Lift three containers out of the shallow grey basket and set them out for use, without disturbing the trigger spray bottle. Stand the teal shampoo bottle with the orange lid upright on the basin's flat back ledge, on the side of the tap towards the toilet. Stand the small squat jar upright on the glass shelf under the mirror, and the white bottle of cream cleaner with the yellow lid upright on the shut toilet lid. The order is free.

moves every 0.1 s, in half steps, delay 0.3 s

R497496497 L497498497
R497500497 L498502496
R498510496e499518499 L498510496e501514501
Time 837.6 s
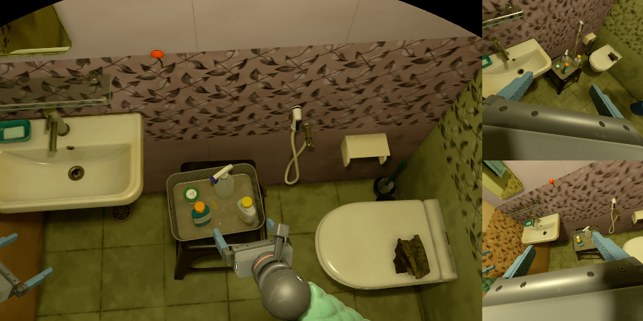C566 R502757320466559573594523526110e599813240 L380789313546564561576507435110e326873253

R498524496e500532500 L497524497e503528503
R497536497e499542501 L499538499e501540501
R499544499e496552499 L499546499e498546493
R497550497e496558496 L497550497e497550489
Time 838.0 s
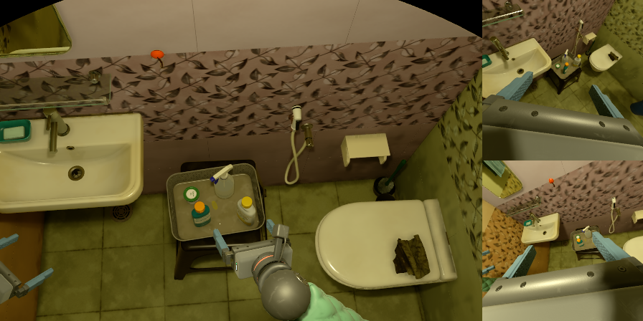C566 R502758320466559573594523526110e598815240 L380790313546564561576507435110e325874253

R497546494e497552497 L497546494e500548494
R497538494e500544500 L498538496e501542501
R498538496e499546501 L497538497e501542501
R499540499e499546501 L499540499e500544500
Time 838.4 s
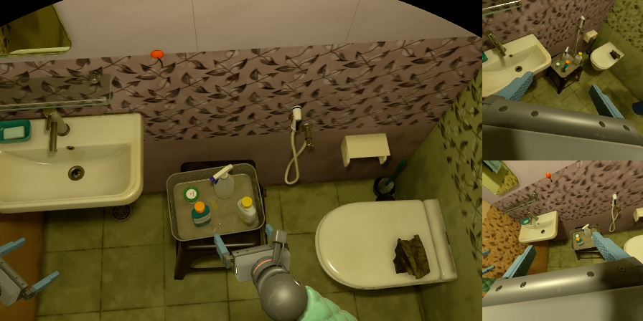C566 R502770321466559573594523526110e598825240 L380802313546564561576507435110e325883251

R499540499e500546500 L497542497e500544500
R497538497e500544500 L497540497e501544501
R498540496e499546499 L497540497e500544500
R498536496e500542500 L499536499e500540503
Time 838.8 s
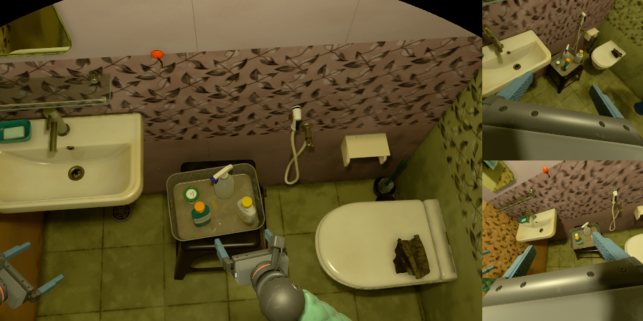C566 R502777320466559573594523526110e598834240 L380809313546564561576507435110e325892251

R498538496e499546501 L498540496e500542500
R497538497e499544501 L498540496e501544501
R497536497e501540501 L497536497e503542506
R497528497e504530504 L499528499e505536515
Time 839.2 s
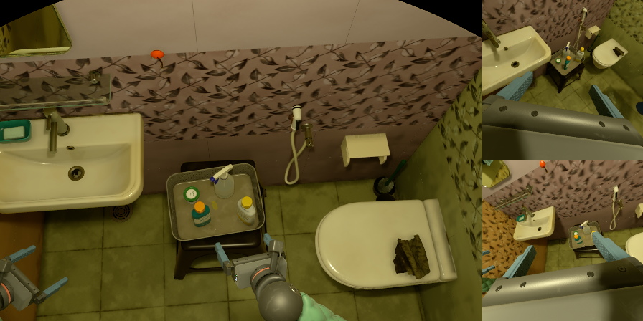C566 R502786320466559573594523526110e598843239 L380818313546564561576507435110e325901251

R498514496e503518503 L499514499e505520513
Re499508501
R498496496
hold
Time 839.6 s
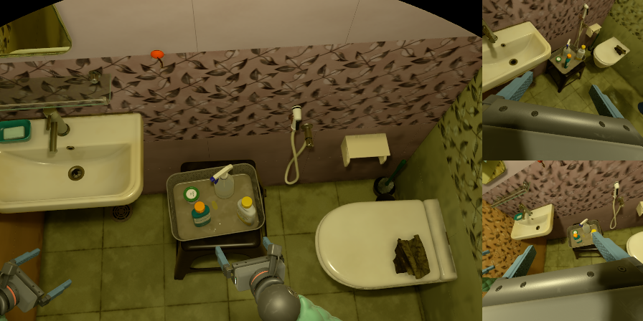C566 R502795320466559573594523526110e598850240 L380827313546564561576507435110e325909253

hold
hold
R505502515501494499477
R512508534503486497500
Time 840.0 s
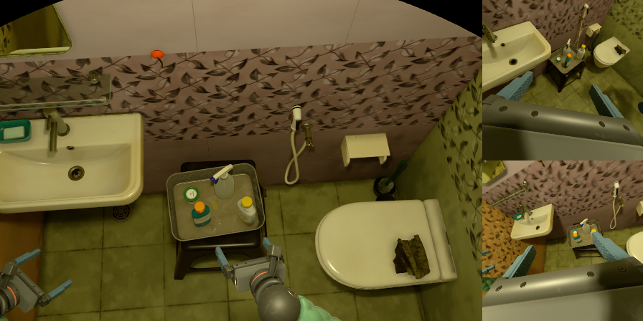C566 R502795320466559573594523526110e599851240 L380827313546564561576507435110e326910254

R522524553504478496500
R526542566504472496500
R525564570503470494500
R521576566505470494500
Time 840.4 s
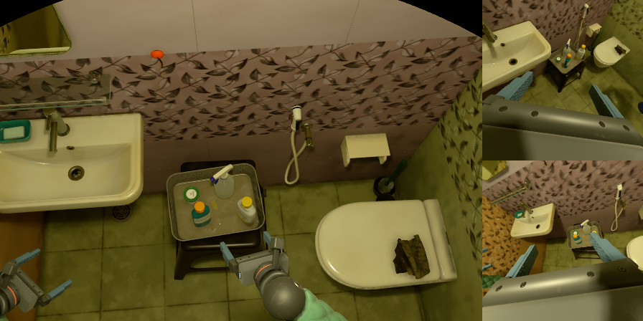C566 R504796325462559571592521532091e598853240 L380827313546564561576507435110e326910253

R516588559504472496500
R513592551504476496500
R511596543504478496500e468560481
R510600542504478498500
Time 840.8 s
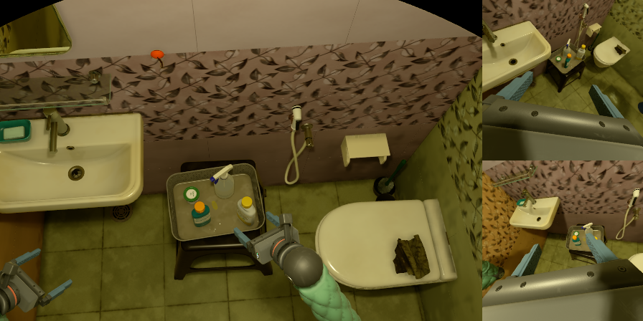C566 R509811340449559563583517552087e592866237 L380827313546564561576507435110e326910253

R507600539504480498500
R507602537503482497500
R505604532503482497500
R504604531503482497500e470540491
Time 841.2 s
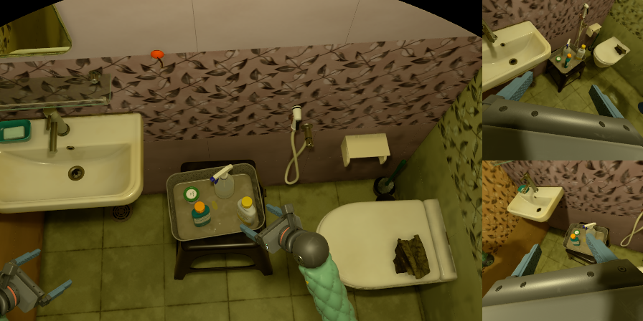C566 R512832350440558555574514566087e586878233 L380827313546564561576507435110e326910254

R502604530503484497500
R502604530501486499500
R504606528503486500500
R504608528503488500500e468534503
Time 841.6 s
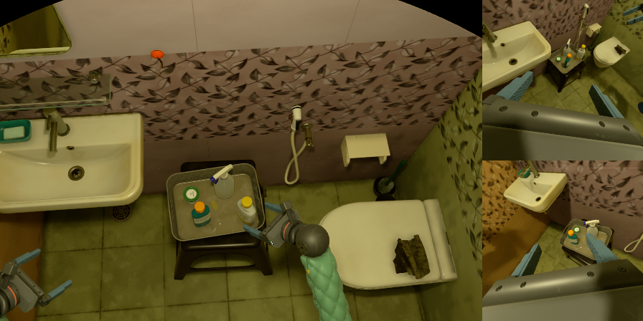C566 R513854358434558547564512576087e581887229 L380827313546564561576507435110e326910254

R504606531503490497500e465532508
R504604531503492497500e466530512
R505602532504494498500e468526511
R505606532504494498500e465528514
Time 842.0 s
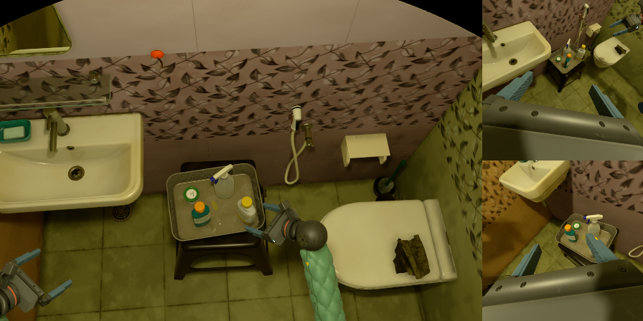C566 R514878364430558542557510582087e575893227 L380827313546564561576507435110e326910254

R505604532503498497500e464528515
R507604534504502496500e462528517
R508606535506504497500e458528516
R510604536506508497500e458528516
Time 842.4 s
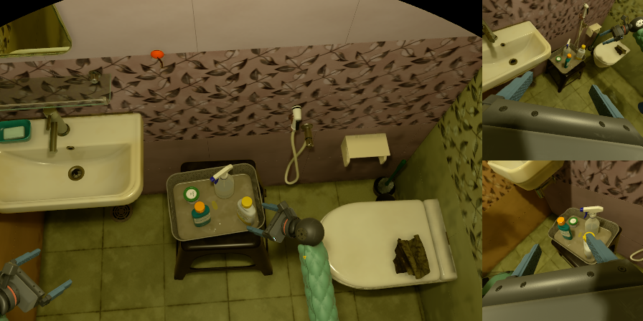C566 R515900372428557539552508585087e569899228 L380827313546564561576507435110e326910254

R510598536506514497500e457530514
R510590536504516496500e458528513
R510572531504518496500e462524511
R511558527503518497500e466520510
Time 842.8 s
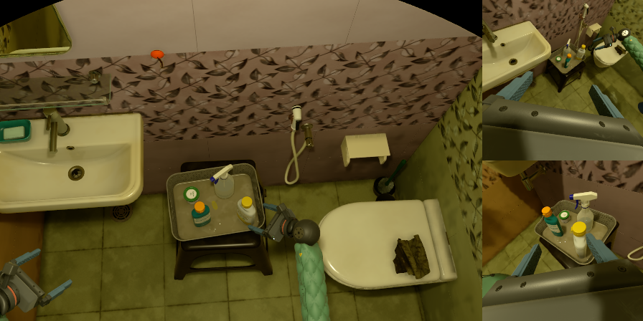C566 R517923379431557544556504583087e561905230 L380827313546564561576507435110e326910253

R506540517503514497500
R505522510503510497500
R502510504
R500500500500504500500
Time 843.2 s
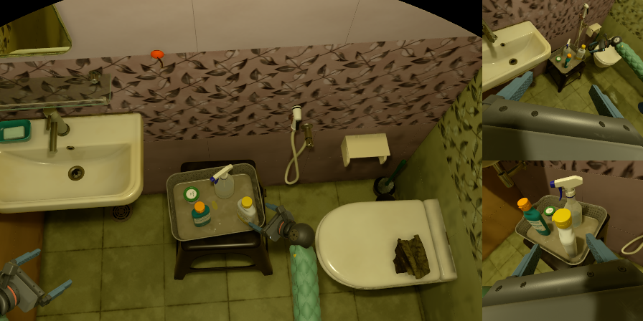C566 R519937385437557552564501577087e554910230 L380827313546564561576507435110e326910254

hold
hold
hold
hold
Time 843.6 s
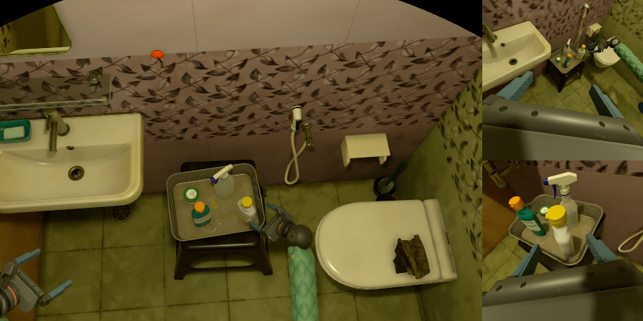C566 R520941387440557556568500573087e552911230 L380827313546564561576507435110e326910254

R499494499
R499492499
hold
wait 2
R490506505
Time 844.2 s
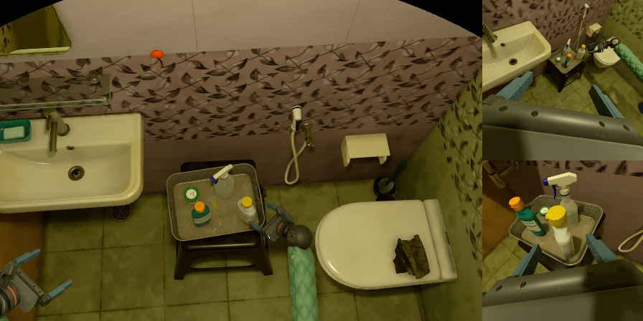C566 R520940387440557556568500573087e552911230 L380827313546564561576507435110e326910254

R482520513
R470536524
R461544530
R459546533
R461542532500502500500e450514541
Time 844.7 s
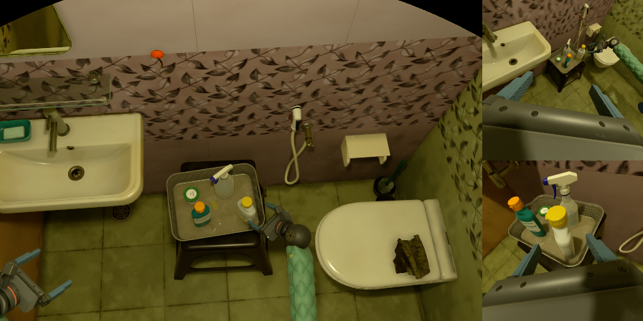C566 R518941388440557556568500573087e550912231 L380827313546564561576507435110e326910254

R466534531
R470528524501502499474
R477518519501500499500
R485512510
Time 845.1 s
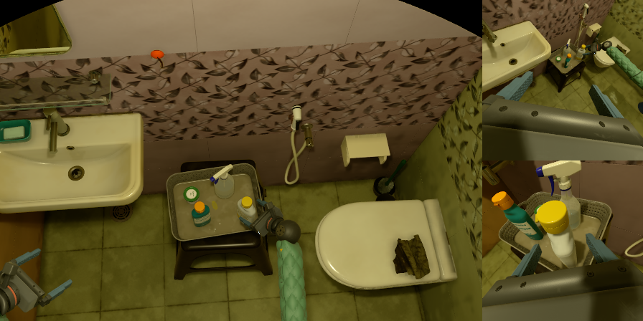C566 R510952396440557556569500573087e542914238 L380827313546564561576507435110e326910254

R495500506
hold
hold
R500496497500500500482
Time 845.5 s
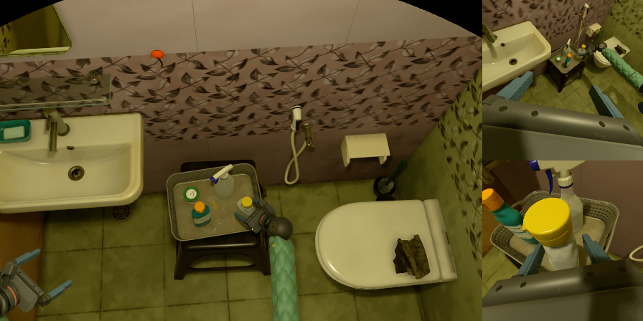C566 R505957400440557556569500573074e537915243 L380827313546564561576507435110e326910254

hold
hold
hold
R499496499500500500497
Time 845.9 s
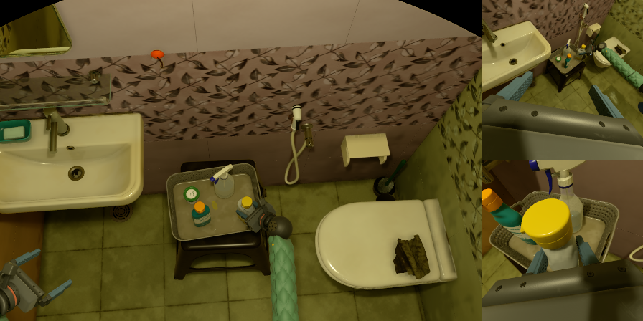C566 R505958400440557556569500573045e537915243 L380827313546564561576507435110e326910254

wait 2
R499482499
R499466499
R500438500
R500416497e514488505
R500410497e514488508
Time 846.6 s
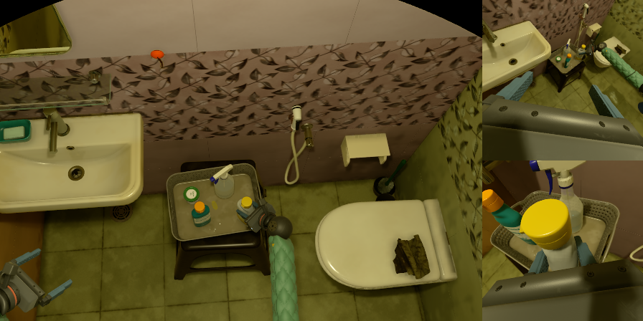C566 R505957400440557556569500573045e537915243 L380827313546564561576507435110e326910254

R500416497e513488509
R500430500
R499442499
R499458499
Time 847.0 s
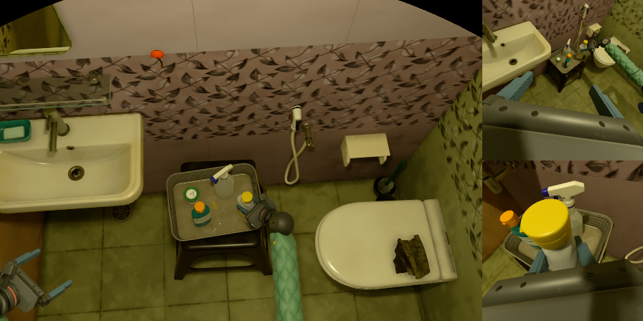C566 R505942400441558556569500573045e541913242 L380827313546564561576507435110e326910254

R500470497
R499482499
hold
hold
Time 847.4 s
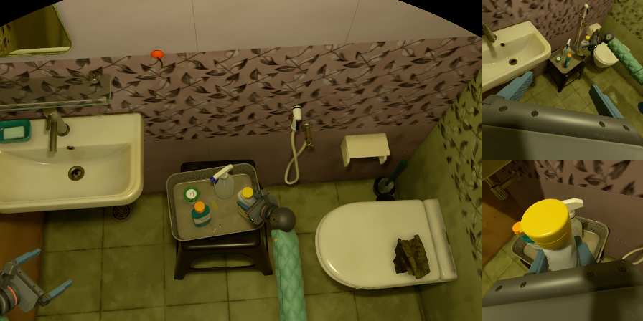C566 R505933400440557556569500573045e545911243 L380827313546564561576507435110e326910254

hold
hold
R520496494500508500500
R543498489500514500500
R574504485501524499500e509506470
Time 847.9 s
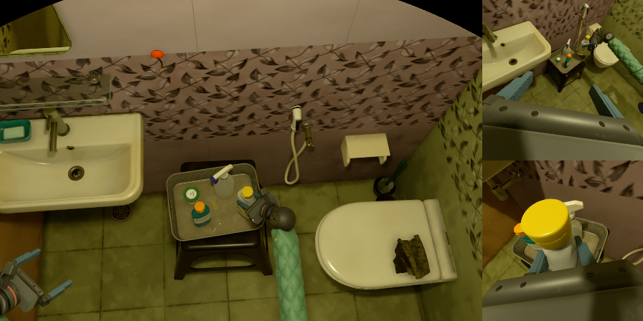C566 R505931400440557556569500573045e545911243 L380827313546564561576507435110e326910254

R596508483501530499500e509510462
R608512478500534500500e510510457
R618512476500536500500
R618512476501538501500
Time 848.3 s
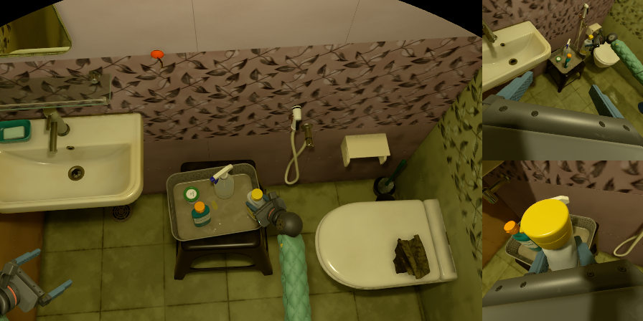C566 R516933398448558563577500563045e547911239 L380827313546564561576507435110e326910254

R621512476501538501500e502508466
R619514475500538500500e496510472
R619514475500536500500e495508479
R618512476500534500500
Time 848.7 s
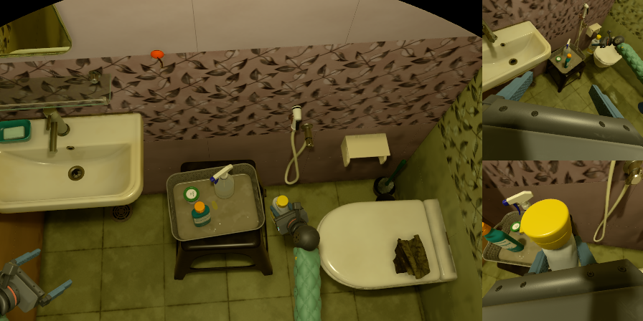C566 R540936394466557575591500542045e551913228 L380827313546564561576507435110e326910254

R618510476500530500500
R621506476500526500500
R619504475500524500500e510494501
R618502476500522500500
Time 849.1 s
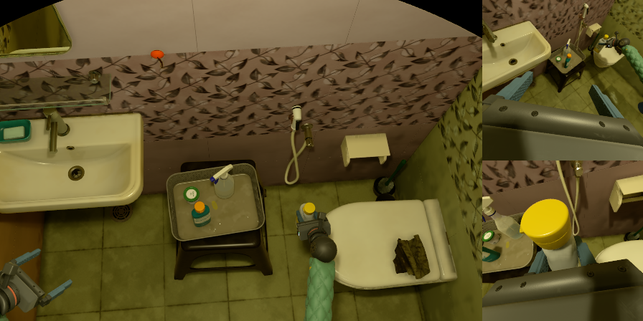C566 R562940390483557580598500521045e551914221 L380827313546564561576507435110e326910254

R618504476501522499500
R618500476501520499500
R615500476500518500500e520482516
R617502478500516500500e519480523
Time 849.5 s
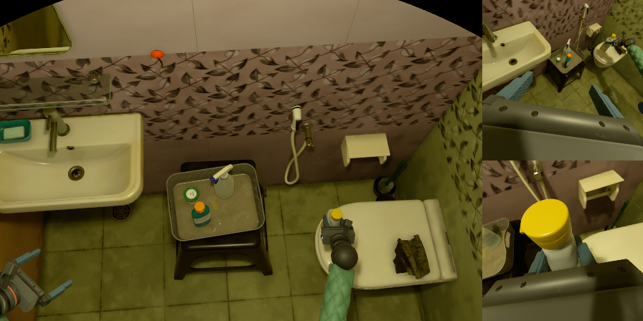C566 R591943385498557582600500502045e554913219 L380827313546564561576507435110e326910254

R607512479499516499500e519482526
R579536483499512499500e511488527
R545558490500508500500
R520566494
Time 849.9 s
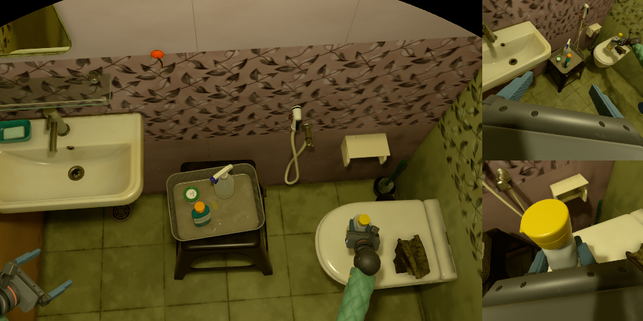C566 R613944382508557582600500490045e558909220 L380827313546564561576507435110e326910253

R504554496
R497540497
R497524497
R497512497
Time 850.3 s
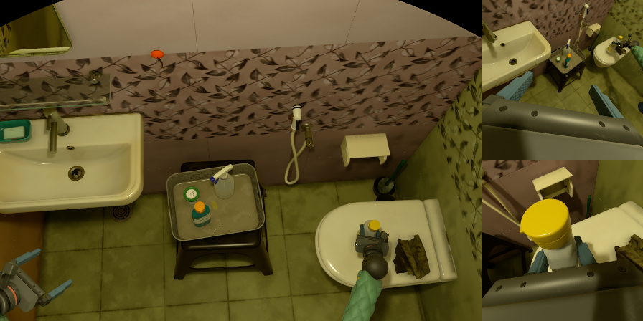C566 R625957380513557581599500484045e559908224 L380827313546564561576507435110e326910253

R497510497
hold
hold
hold
